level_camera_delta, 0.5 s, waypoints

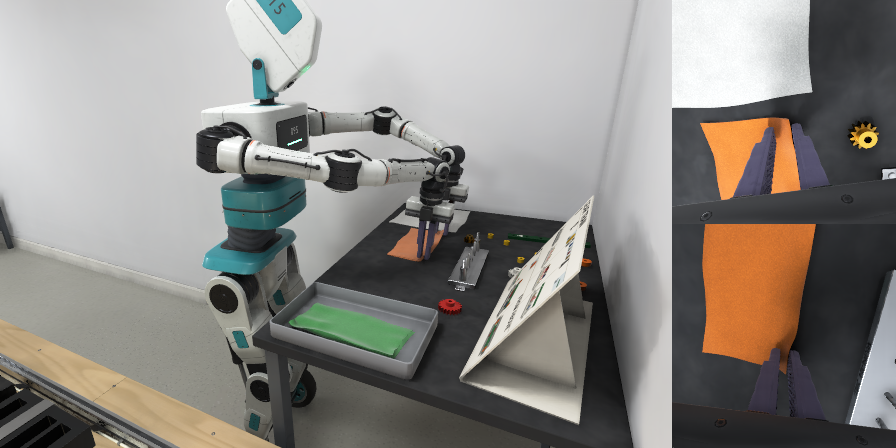R 248 518 1110, -7 100 3, 88 8 -47, 11. L 345 517 1297, -7 100 3, 89 8 -46, 22. Base. Camera 538, -1 35 94, 100 3 0

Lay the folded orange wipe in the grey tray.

R502497499500500500521 L502497499500500499510 B500500500
